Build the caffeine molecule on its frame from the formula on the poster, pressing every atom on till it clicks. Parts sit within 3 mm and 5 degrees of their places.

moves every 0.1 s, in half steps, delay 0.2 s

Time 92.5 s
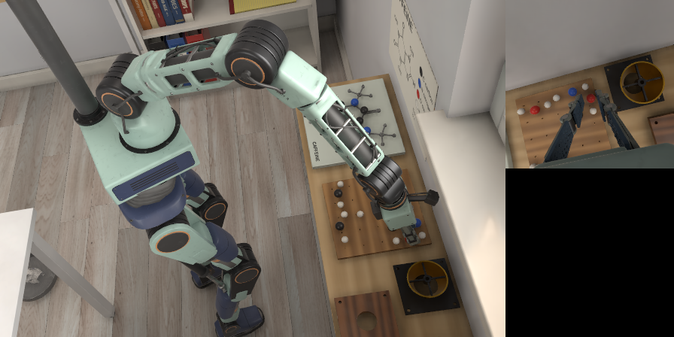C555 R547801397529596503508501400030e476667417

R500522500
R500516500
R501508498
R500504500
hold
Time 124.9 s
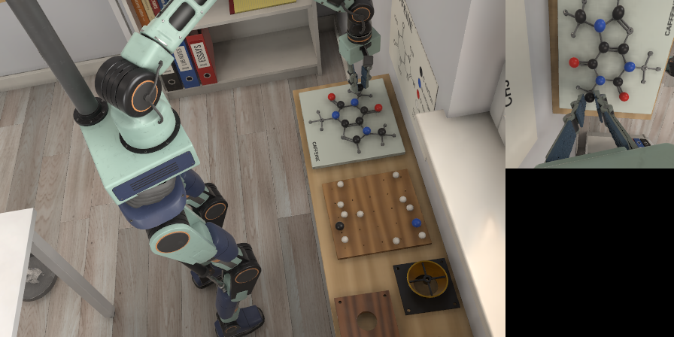C555 R531800517499600501408500460021e460679510

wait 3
R498506499
R496514498
R498518499
R498518499
R497520501e499518508
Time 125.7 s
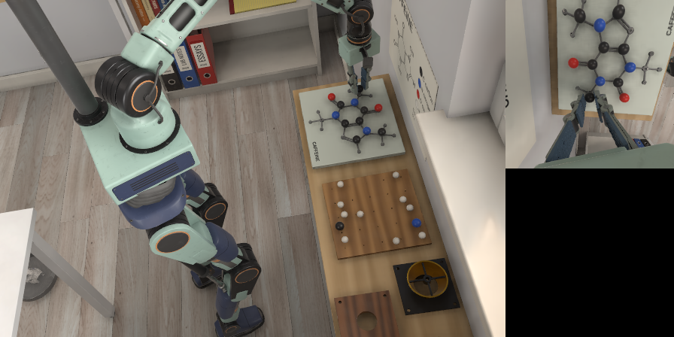C555 R530802517499600501408500460021e461681510

R496526498e499520508
R495528496e503518503
R492536494e506518501
R492538494
R492536494
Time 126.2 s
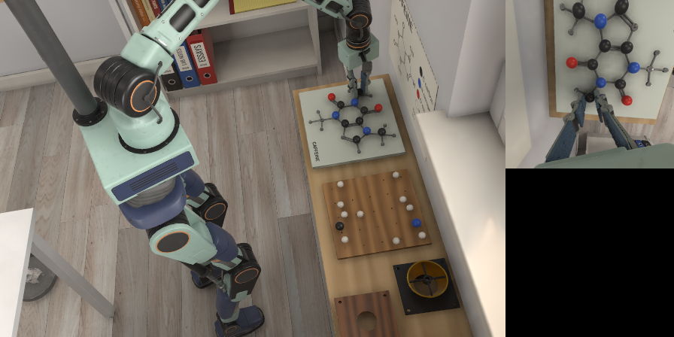C555 R530804517500600501409501460021e461683510

R495524496497500503500
R496512498
R499510497
hold
hold
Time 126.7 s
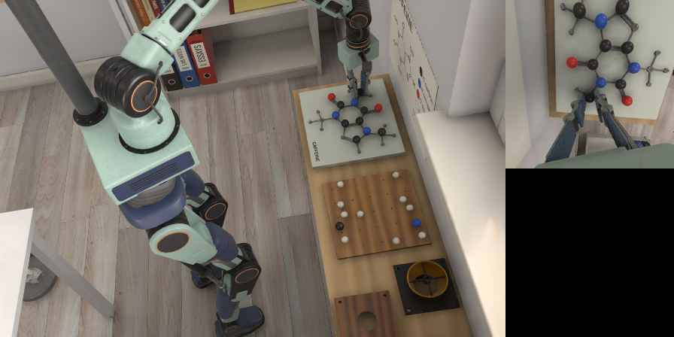C555 R530804517500600501409501459021e460682511

R499502497
R499496497
R499494497
hold
hold
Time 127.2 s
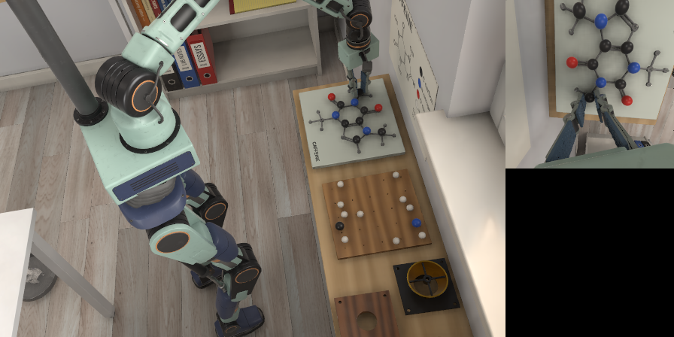C555 R530804517500600501409500459021e460682511

R499494497499500502510
R499494497499500502509
hold
hold
R501494503
R500482500
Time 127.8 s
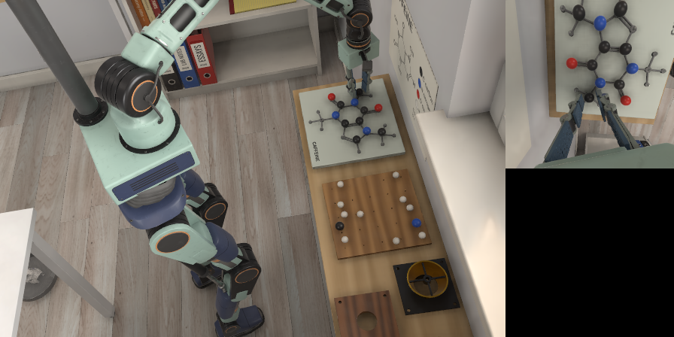C555 R530804517499600501409500459030e460682510

R498472486
R491468461
R484474432
R479484410500498500500
R477494398
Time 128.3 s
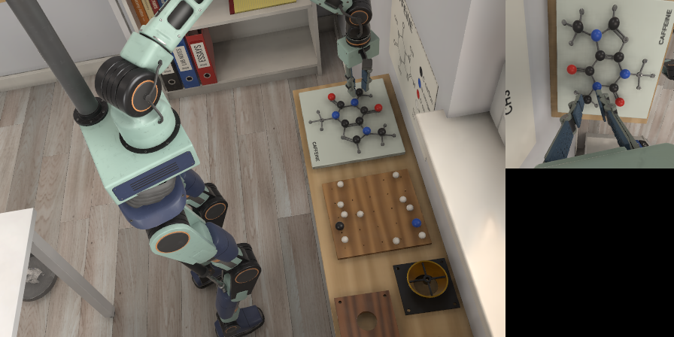C555 R528797509500600501409500459030e459674508

R476498395500496500500
R475500393
R475500393499498502500e519476458
R476500395499498502500
R476500395
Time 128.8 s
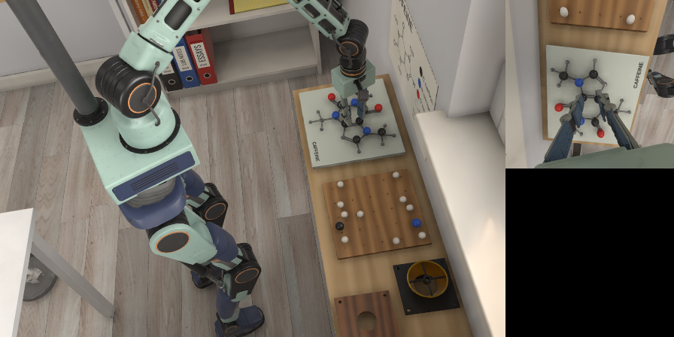C555 R522796480500600501410501457030e464664496

R475498393498498499500
R475500395497496501500
R476500397
R475500395499498502500
R476498395500498500500
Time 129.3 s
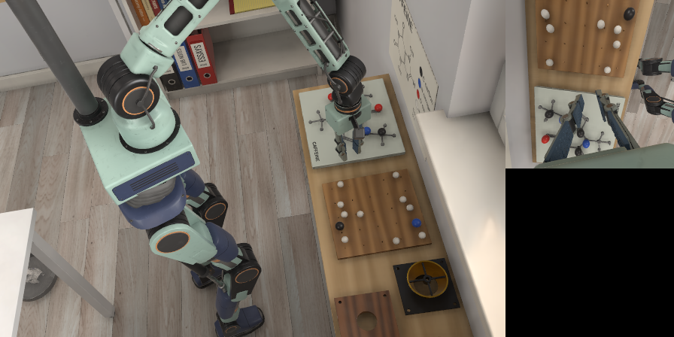C555 R516796451500600501411500454030e470658480

R475500393500498500500e518494434
R475502395500496500500
R474502396
R476506402
R481514415497498501500
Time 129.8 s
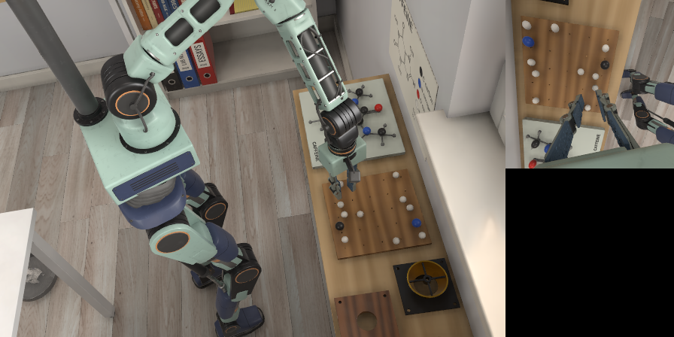C555 R509796423500600501412501452030e475656460

R487520440
R492522468
R495516487500500500500
R499508497
hold
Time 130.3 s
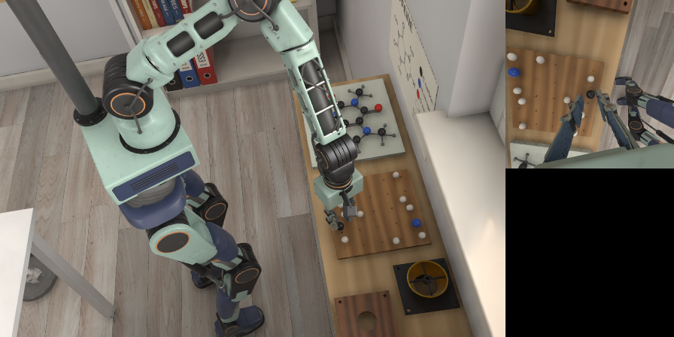C555 R506801409500600501413500451030e478659449

hold
hold
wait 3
R500512500
R499522502
R499526502
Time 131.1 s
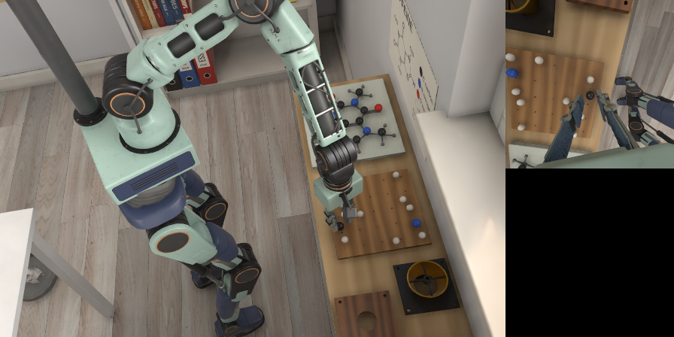C555 R506801409500600501413500451030e478660449

R500520500
R500514500
R500508500
R500504500
hold
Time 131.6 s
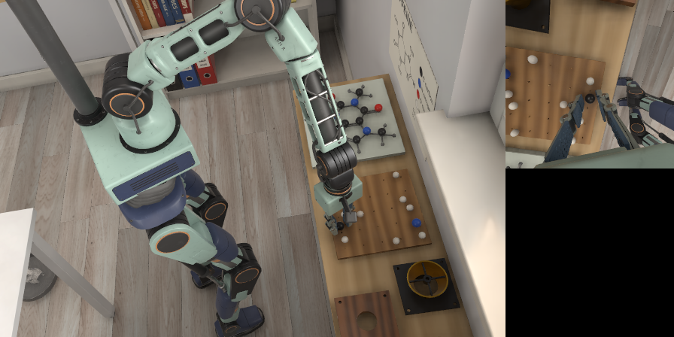C555 R506807409500600501413500451030e480663448

hold
R500500500500500500470
hold
hold
hold
hold
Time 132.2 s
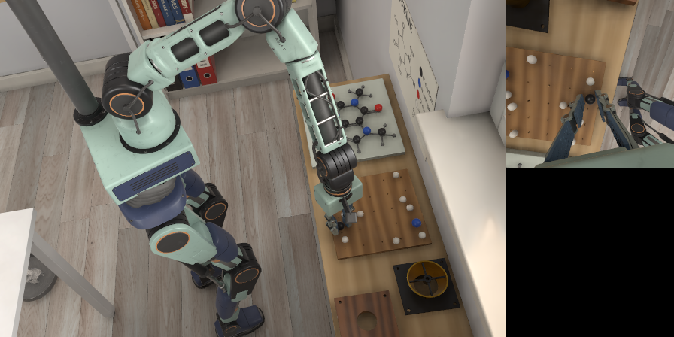C555 R506807409500600501413500451022e480663447

hold
hold
hold
R500488500
R501474503
R500456520500498500500
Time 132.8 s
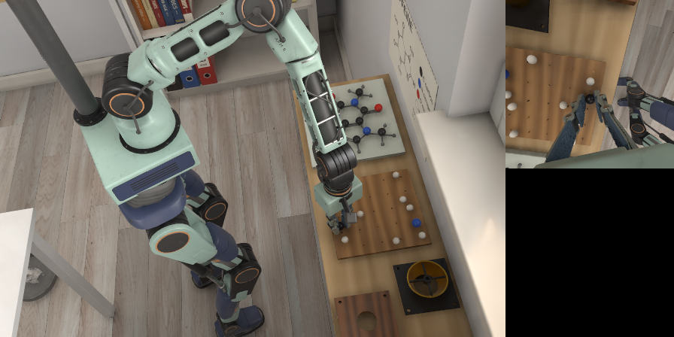C555 R506807409500600501413500451021e480663448

R497450540500494500500
R497458571500490500500e473464560
R496476597500486500500
R497492610499484502500
R496500612499484502500
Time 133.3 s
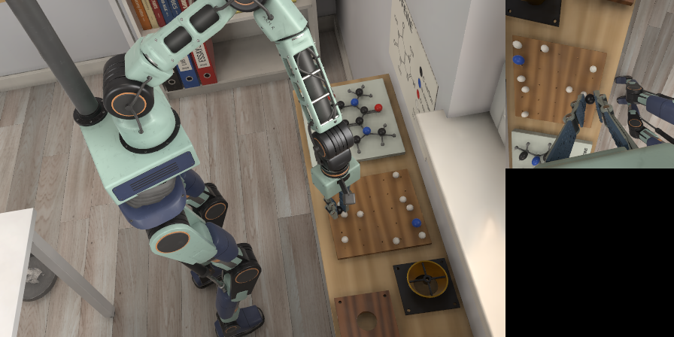C555 R506796421501600501416501446021e473653460

R496502612502484501500
R495500609502484501500
R495500609502484501500
R496500612500484500500
R496500612501484498500
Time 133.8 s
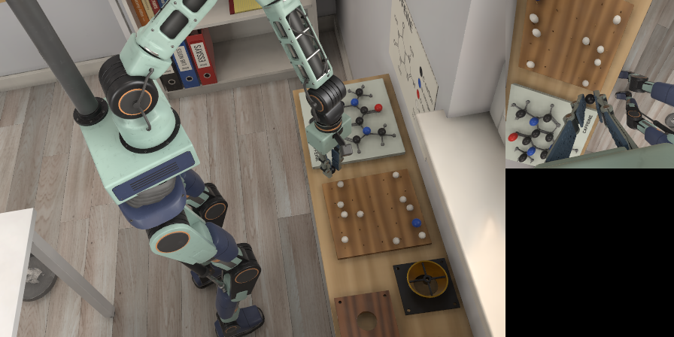C555 R504796451499600501425500434021e466651477

R495500609503484499500
R496500612502484501500e464510565
R496504612500484500500
R496510597500486500500
R497514580502488501500
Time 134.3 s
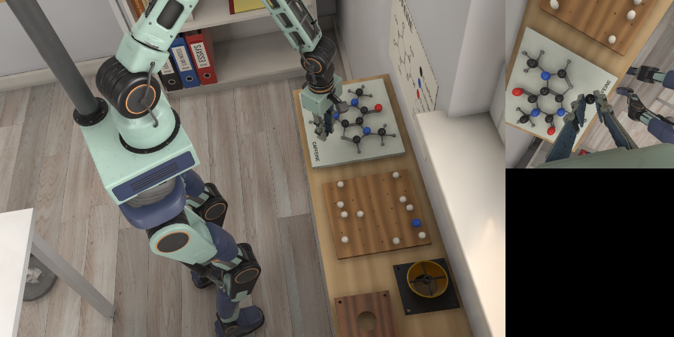C555 R502796481499600501436500423021e456653495

R499516552502492501500
R498516525
R500510509
hold
hold
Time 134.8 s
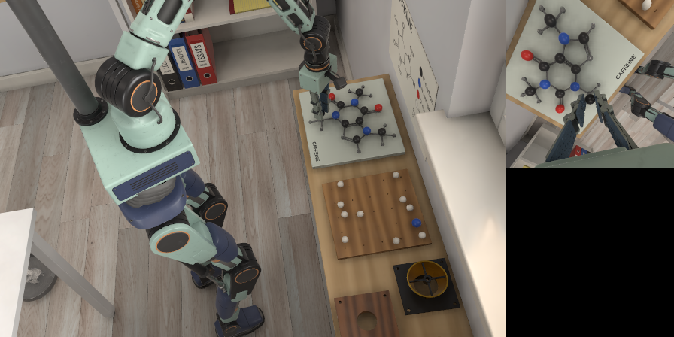C555 R501800496499600501442500419021e454657501

hold
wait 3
R500508500
R500516500
R501518498
R501516498
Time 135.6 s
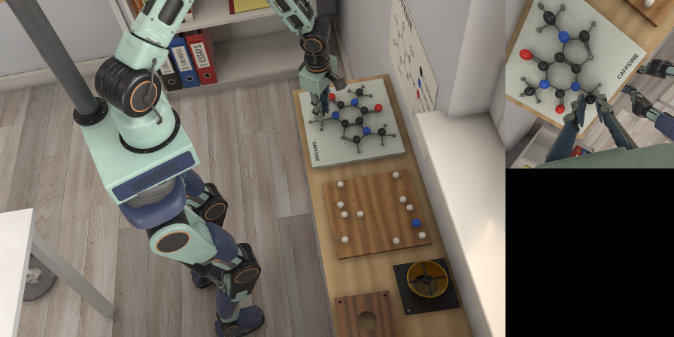C555 R501802496499600501441500419021e455658501

R500518500
R496524498
R495524498
R493528497
R493530497
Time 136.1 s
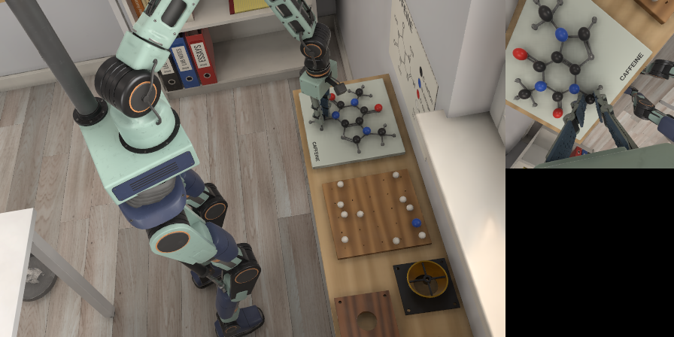C555 R502804496500600501442501419021e457660501

R493528497497500501500
R496518498
R498510499
R498508499
hold
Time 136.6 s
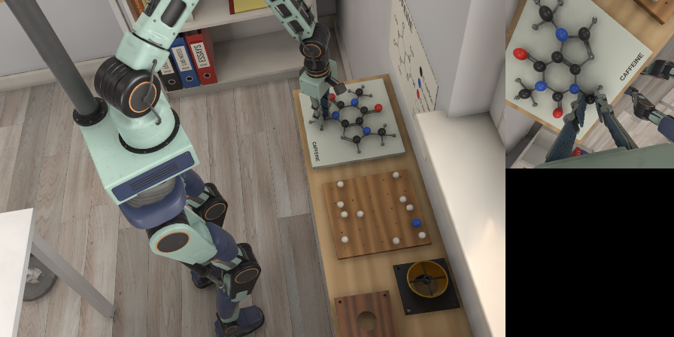C555 R502805497500600501442500419021e457660501

hold
R498502499
R500498500
R500496500
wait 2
R500496500500500500510
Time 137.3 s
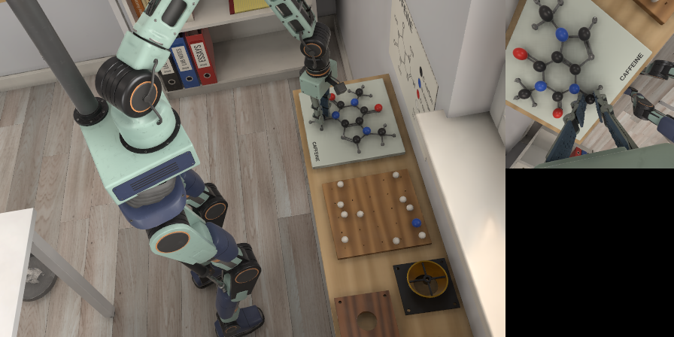C555 R502805497500600500442500419020e457660501

R500496500500500500509
hold
hold
R500496500
R500484500
R507472490500498500500
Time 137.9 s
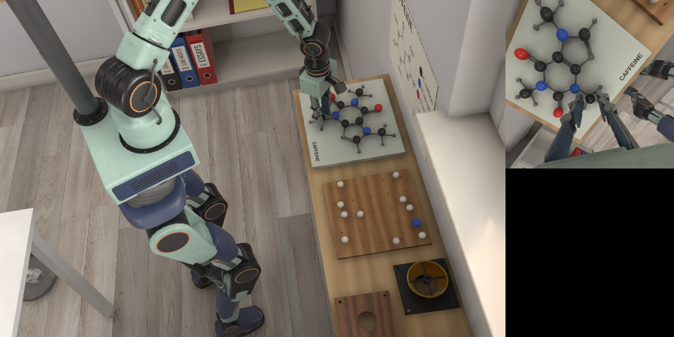C555 R502804497500600500442500419030e456659501

R520464474499494497500
R538470454497488492494
R553480436496482489500
R559492426496480489500e530498461
R565498424496478489500
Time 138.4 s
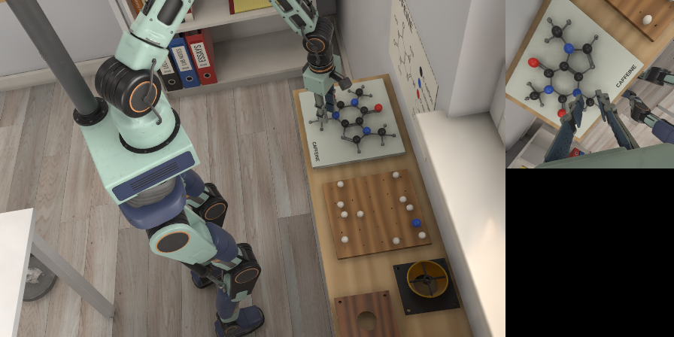C555 R508797489504600499447501415028e457654495

R565500422494478489500
R565500422495478487500
R563500423495478487500
R563498423495478487500
R563500423495478487500
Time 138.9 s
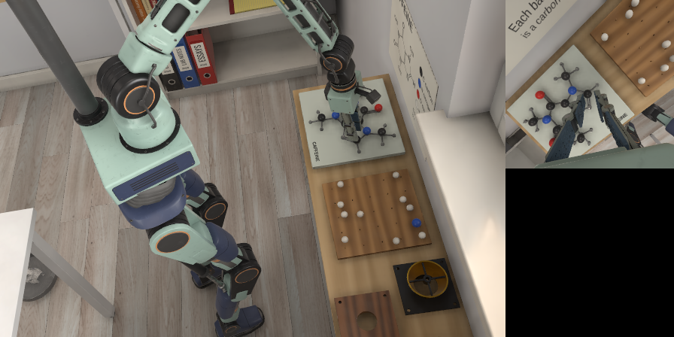C555 R525796469515599497466503406024e467655481

R564502425497478488500
R560506428496480489500
R552514438496484489500
R535518456497488492500
R519520476500494496500
